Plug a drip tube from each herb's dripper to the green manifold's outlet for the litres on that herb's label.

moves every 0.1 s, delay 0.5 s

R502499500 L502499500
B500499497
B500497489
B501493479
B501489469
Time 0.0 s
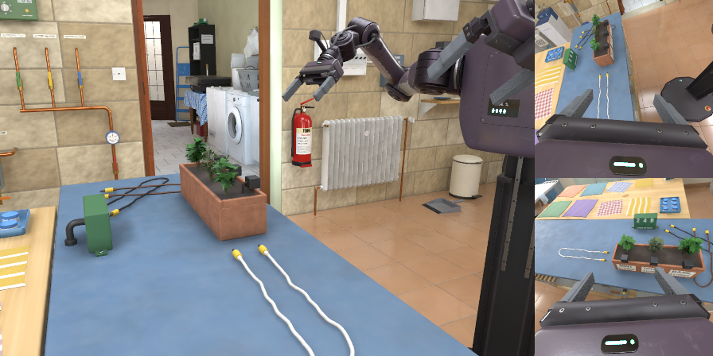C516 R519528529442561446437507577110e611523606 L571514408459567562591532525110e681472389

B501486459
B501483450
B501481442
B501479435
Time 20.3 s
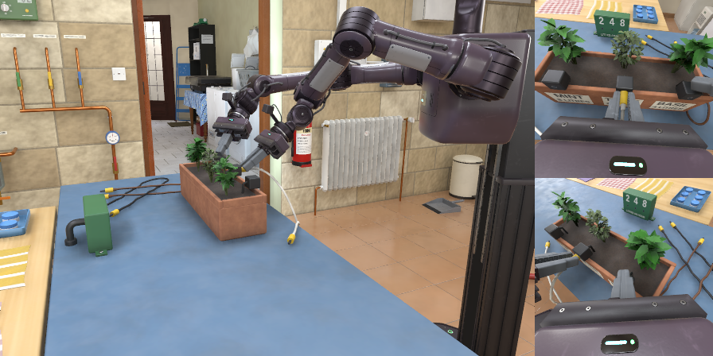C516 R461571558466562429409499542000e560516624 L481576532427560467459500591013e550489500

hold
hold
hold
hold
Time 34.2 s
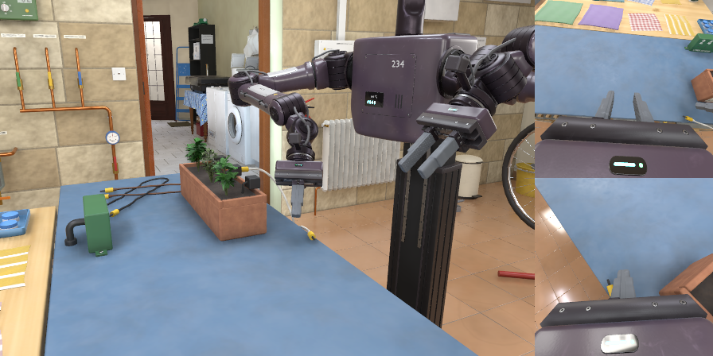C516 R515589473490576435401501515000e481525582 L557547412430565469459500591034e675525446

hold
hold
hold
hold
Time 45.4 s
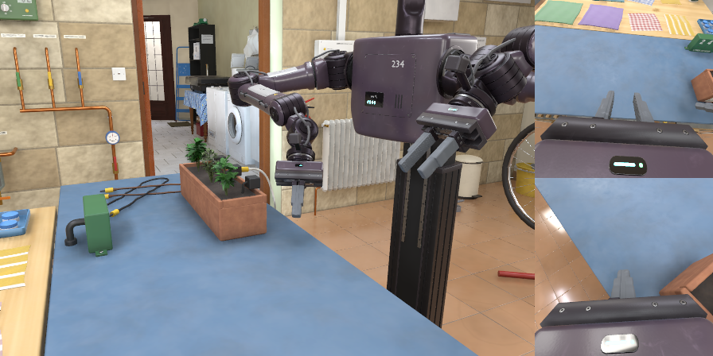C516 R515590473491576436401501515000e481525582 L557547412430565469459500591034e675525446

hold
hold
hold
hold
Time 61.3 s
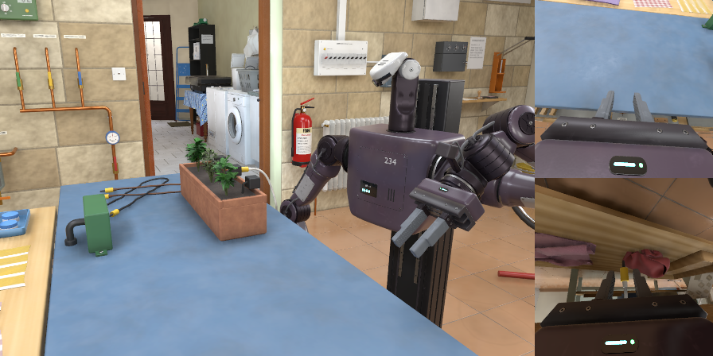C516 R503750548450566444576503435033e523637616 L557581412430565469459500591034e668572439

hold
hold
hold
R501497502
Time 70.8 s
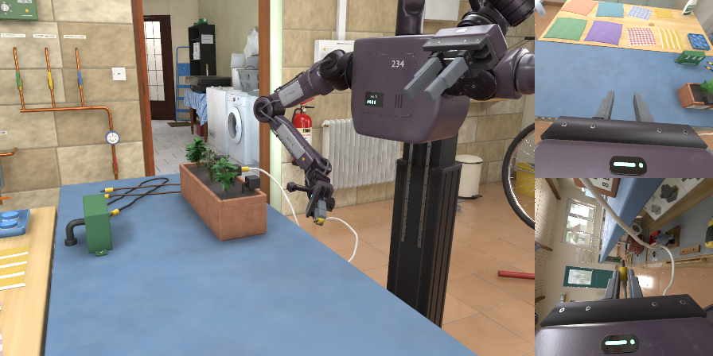C516 R536609520496520402467592520013e500545627 L557517412430565469459500591034e668508439

R494472457498499510500e489502471
R491473458499501509500e489501469
R487475458500503508500e491500469
R483477458501504507500
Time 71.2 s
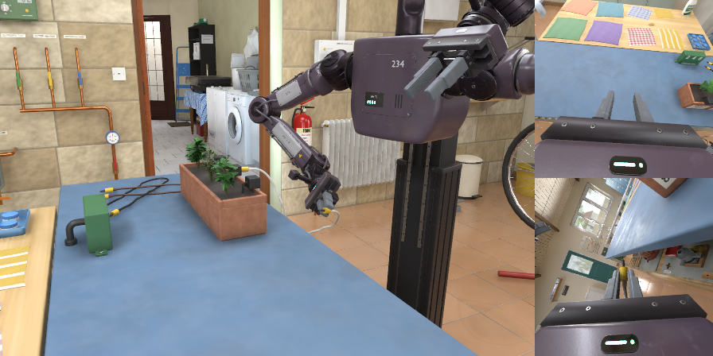C516 R537594500501512401445583509013e495547617 L557517412430565469459500591034e668508439

R480478459502505506500
R476480460504507505500
R472482462505509504500
R467484464507510503500e493489471
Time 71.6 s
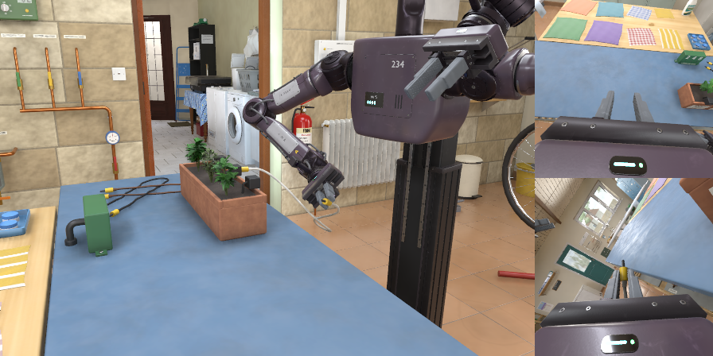C516 R533583480499510401434574508013e490548604 L557517412430565469459500591034e668508439

R463486467508511503500e494487472
R459489471509513503500e496489475
R457492476510514502500
R454494480511514500500
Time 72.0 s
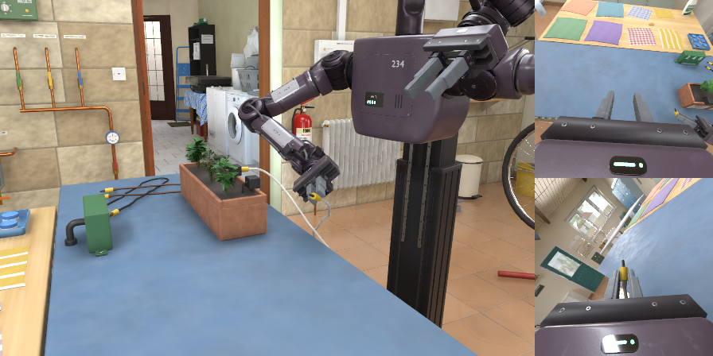C516 R524575463489514402430569517013e488547594 L557517412430565469459500591034e668508439

R453496485511514500500
R452499491512514500500
R451500495513514499500
R451502500513513498500
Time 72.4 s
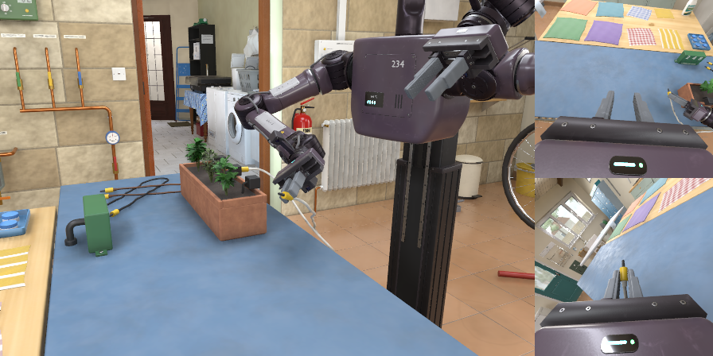C516 R504570447469527409432561541013e486542579 L557517412430565469459500591034e668508439

R451504505513512498500
R450506510513511499500
R449506514513511499500
R450506519514509498500
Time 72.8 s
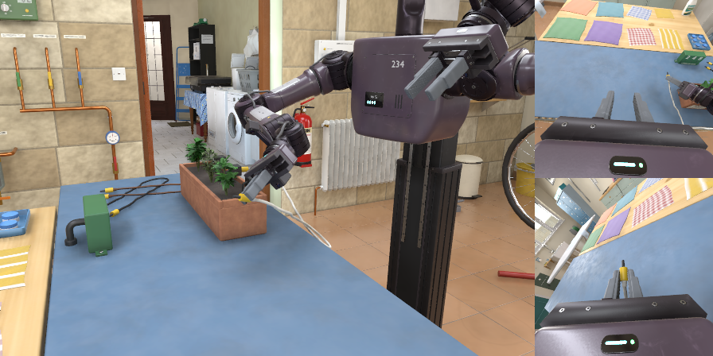C516 R482569442451542424444552565013e488542571 L557517412430565469459500591034e668508439

R452507522514507498500
R454508526513504499500
R456508530512502500500
R458507533512500500500
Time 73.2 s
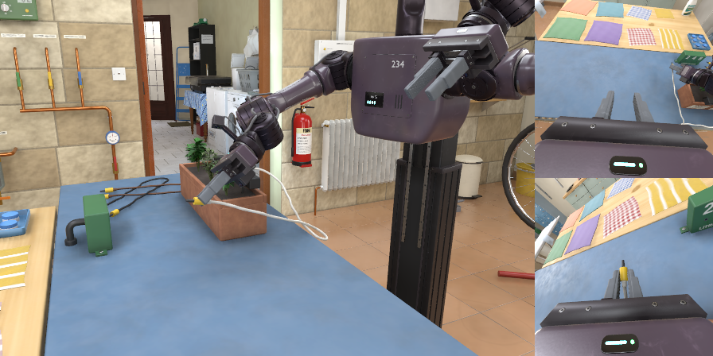C516 R463571444441555441457540581013e490543566 L557517412430565469459500591034e668508439

R461508535512498501500
R466507533511497501500
R471506531510496502500
R480503523507496502500
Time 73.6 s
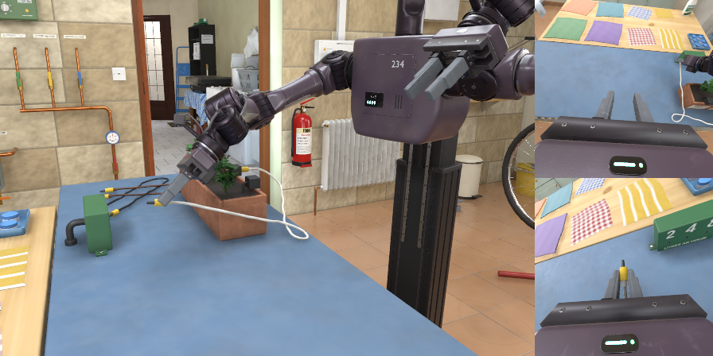C516 R442575454438567459465523591013e490540562 L557517412430565469459500591034e668508439

R488502516504497501500
R495501508502499500500
hold
R501499501
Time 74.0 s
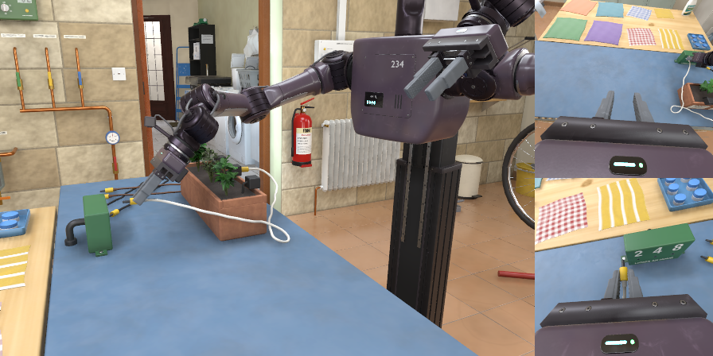C516 R424579469438573470461504592013e486535567 L557517412430565469459500591034e669508439

hold
hold
hold
hold
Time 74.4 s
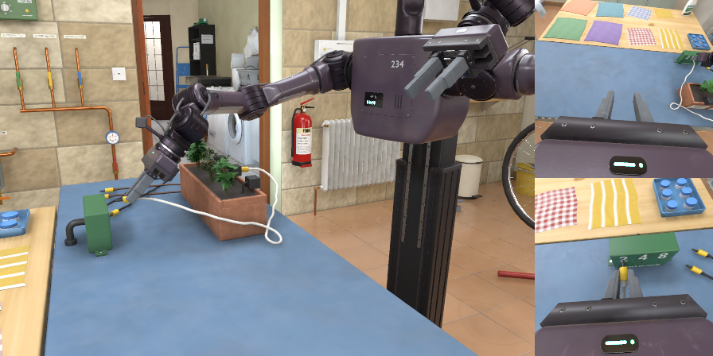C516 R420580473438573472458500591013e486534568 L557517412430565469459500591034e669508439

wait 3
R500501501
R500511502
R499522502
R498528502500499500500
R498528501
R498522501
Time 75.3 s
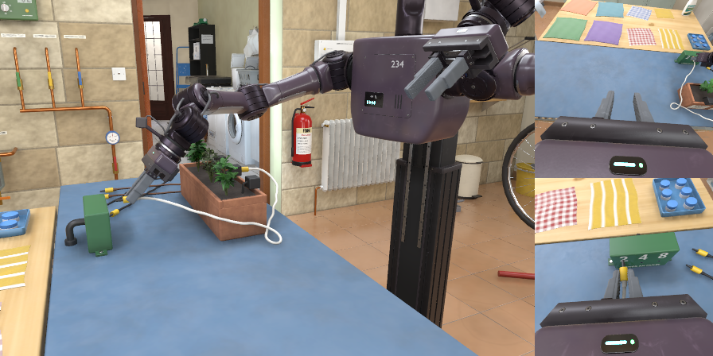C516 R420580473438573472459500591013e486534568 L557517412430565469459500591034e669508439

R497515501500500500500
R496506500
R495501499
R494499498
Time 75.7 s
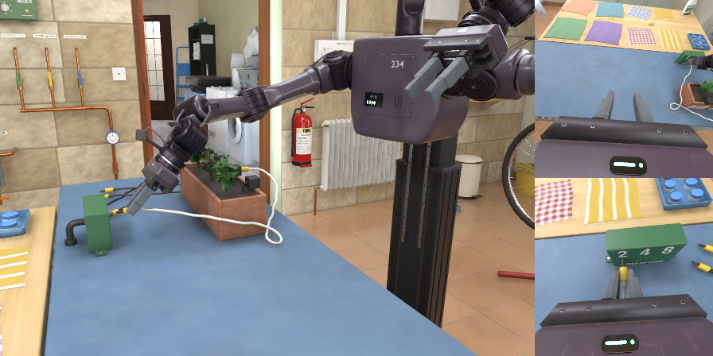C516 R420588473439574472458500591013e486536568 L557517412430565469459500591034e669508439

R493499498
R493499498
R493499498
R492498498
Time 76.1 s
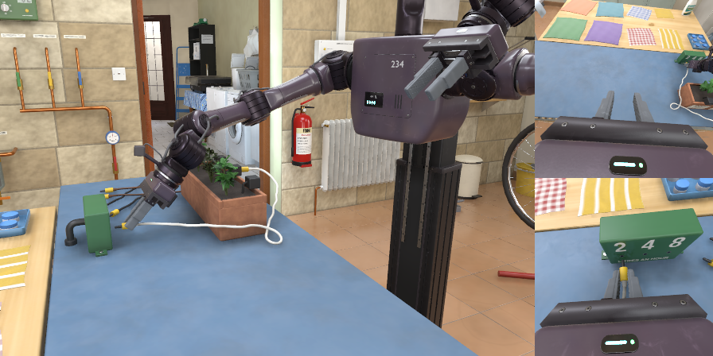C516 R418596473439574472458500591013e488538566 L557517412430565469459500591034e669508439

R490499497
R490499497
R489499497 L499500501
hold
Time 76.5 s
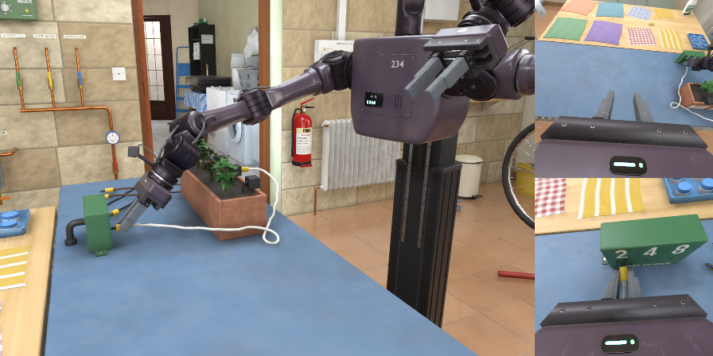C516 R415596471439574472458500591013e488536562 L557517412430565469459500591034e669508439

hold
hold
hold
R497499501
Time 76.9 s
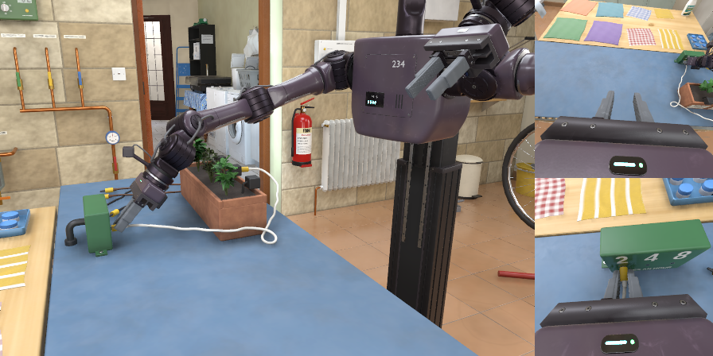C516 R413596470439575472458500591013e490535558 L557517413430565469459500591034e668508439

R501499503
R502499503
hold
hold
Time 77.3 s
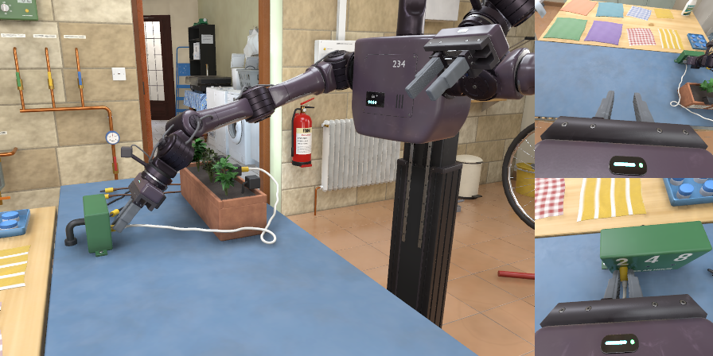C516 R413596470440575472458499591013e490535558 L557517413430565469459500591034e668508439

hold
R502498502500500500521
hold
hold
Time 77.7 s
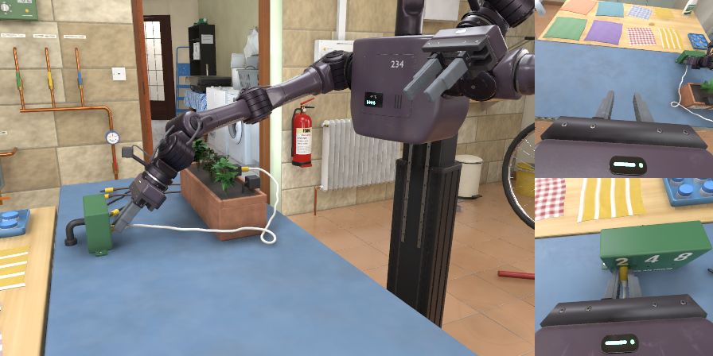C516 R413596470439574472458500591013e489536561 L556517412431565469459500591034e668508439

hold
hold
R500500502
hold
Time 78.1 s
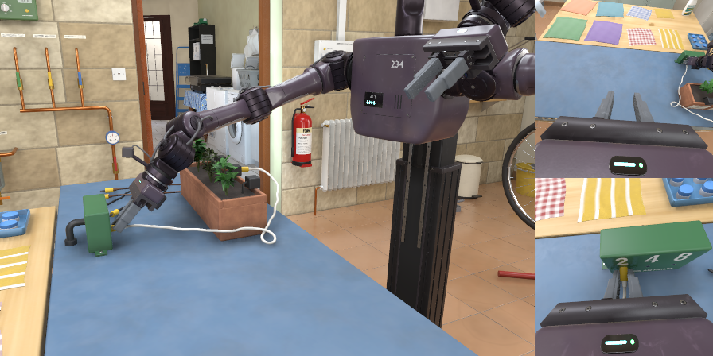C516 R413596470439574472458500591013e489536561 L557517412430565469459500591034e669508439

R501495502
R503489502
R504481504
R506474504
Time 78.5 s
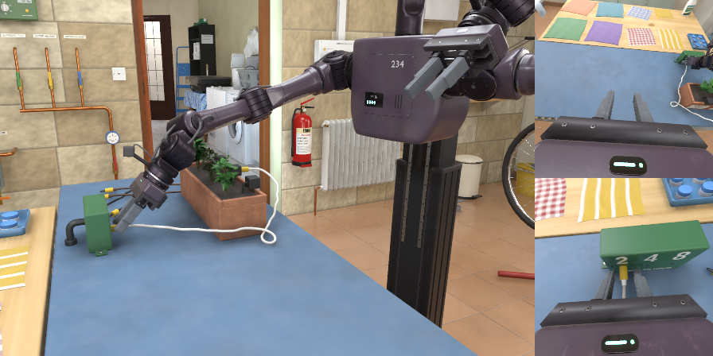C516 R413596470439574472458500591034e489536561 L557517412430565469459500591034e669508439

R507465504
R507457504500500501500
R506451504499500503500
R504448503498500504500
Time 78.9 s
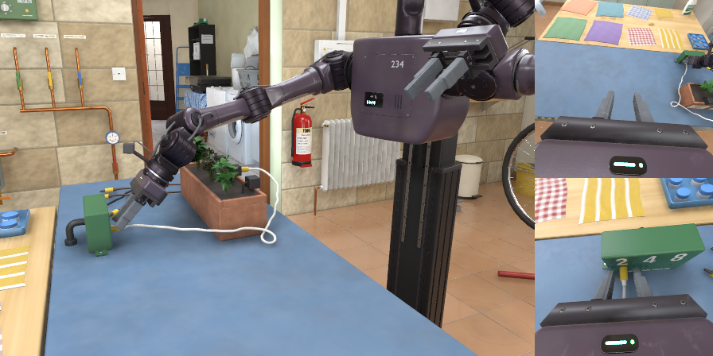C516 R414591471439574472458500591034e488535563 L557517412430565469459500591034e669508439

R503450502498500504500
R501453502498500504500
R501461501498500504500
R500469501498500504500
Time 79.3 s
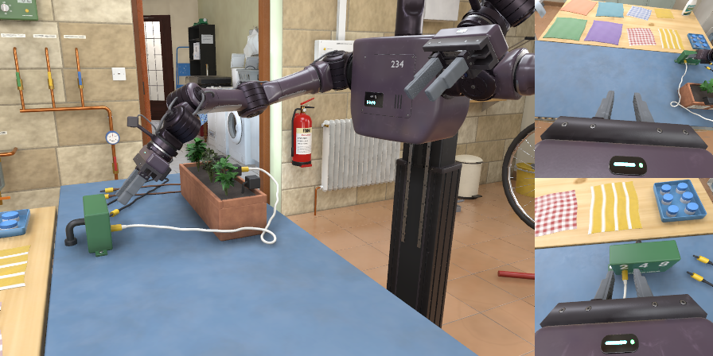C516 R416576472438573471458500591034e486531566 L557517412430565469459500591034e669508439

R500479502499500503500
R500486502
R500493501
hold
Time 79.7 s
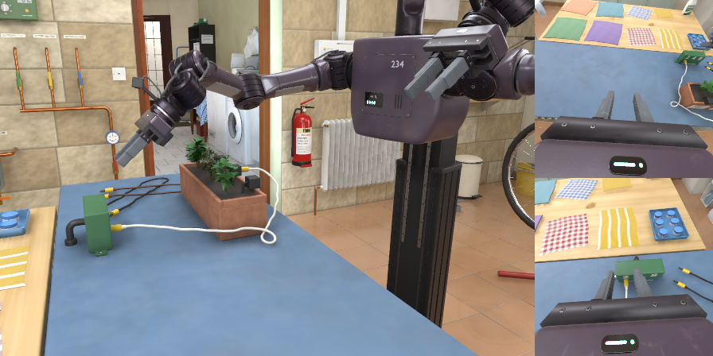C516 R417555472433567469458500591034e484526568 L557517412430565469459500591034e669508439

hold
hold
hold
hold
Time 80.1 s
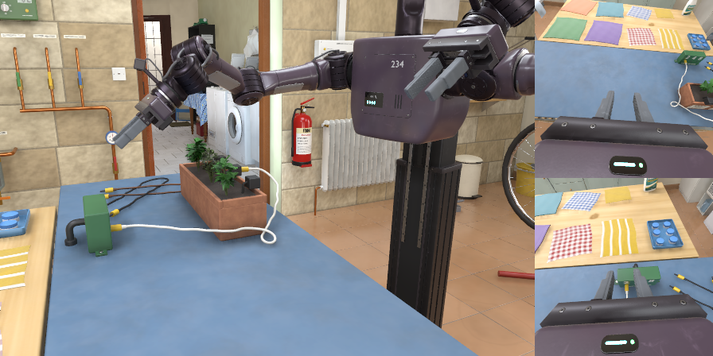C516 R417547472431565468458500591034e483522567 L557517412430565469459500591034e669508439

R501499503
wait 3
B501498495
B506490481
R499500503499500500500 B511481463
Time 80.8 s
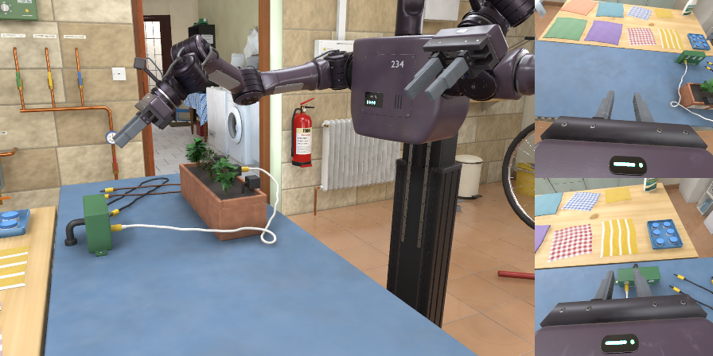C516 R417547472431565468458499591034e483522568 L557517412430565469459500591034e669508439

B515474449
B516470443
B516471446
B513477457
B508486473
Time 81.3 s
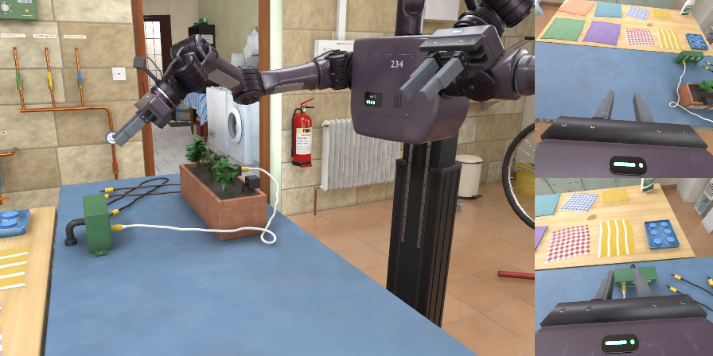C516 R413546480429564471461499592034e479522577 L550517415429564472463499593034e657508437

hold
hold
hold
hold
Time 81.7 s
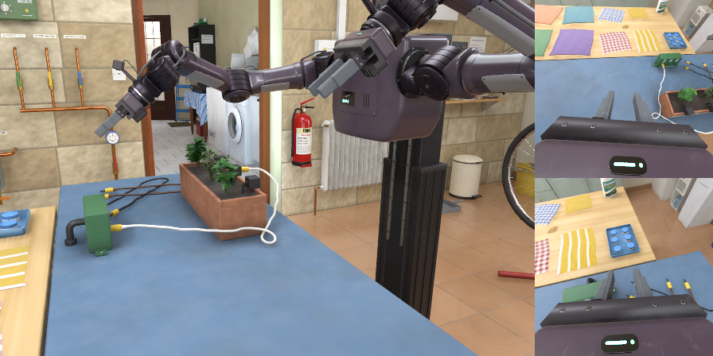C516 R389548516426565481476500597034e473523597 L515517431426565482477501597034e631508436

hold
hold
hold
hold
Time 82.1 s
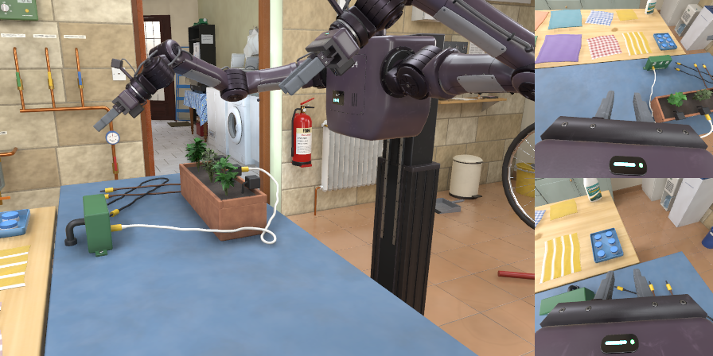C516 R385547527425564484480500598034e471523605 L507517436425565486481500598034e622509436

hold
hold
R500502505
R499505510500499499500
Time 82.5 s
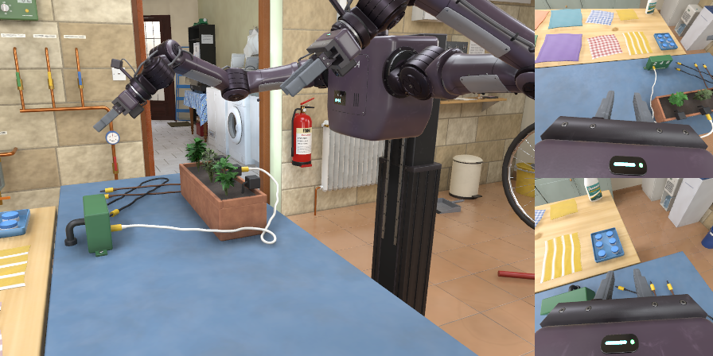C516 R385547527425565485480500598034e471523604 L507517436425565486481500598034e622508436

R499510517500499498500
R499514522500498497500
R498520529501497497500
R496524535501497496500
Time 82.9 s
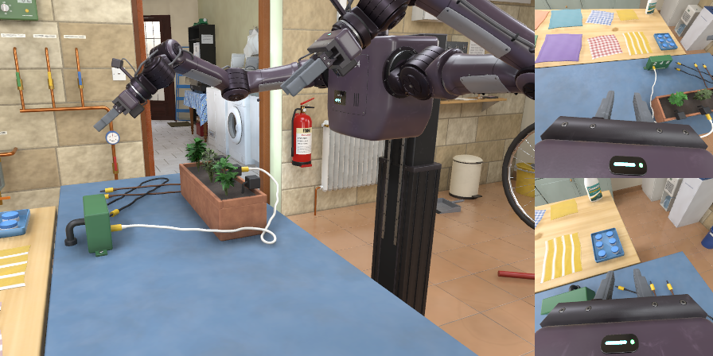C516 R385547527425564485480500598034e471523605 L507517436425565486481500598034e622508436

R496529540501497495500
R496530543501496495500
R495530544501496495500
R495530542501497495500
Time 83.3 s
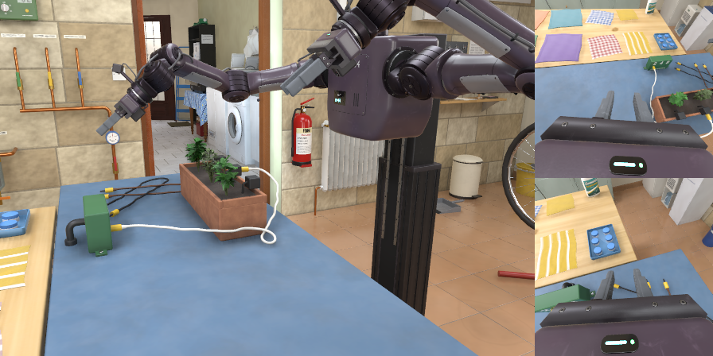C516 R384552534428567483478500597034e472525613 L507517436425565486481500598034e622508436

R495531537501497496500
R495531531501497496500
R494530524501498497500
R494528518501499498500
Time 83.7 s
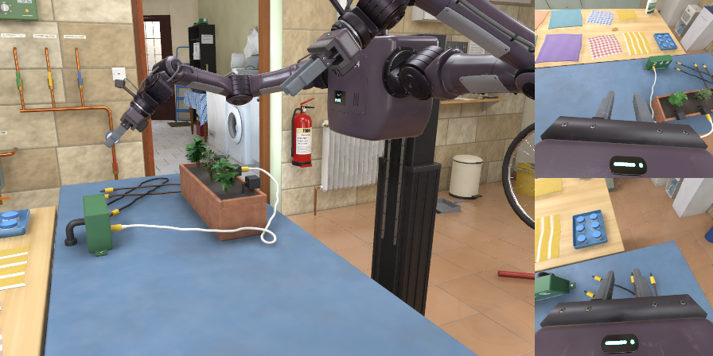C516 R382566552434572481473500596034e475529626 L507517436425565486481500598034e622508436

R495523510501499499500
R497519503
R498513501
R499507500
